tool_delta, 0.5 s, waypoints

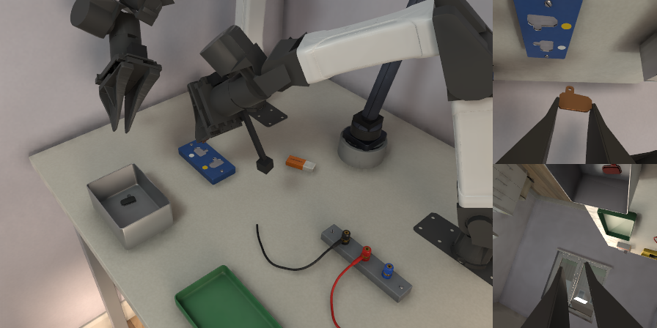R -222 478 644, 16 45 -88, 77 49 40, 20. L -77 531 682, -59 65 48, -73 -18 -66, 29. Camera 643, 0 66 75, 100 0 0

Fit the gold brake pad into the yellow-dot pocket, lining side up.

R534433448526511504500 L495468542510508494498
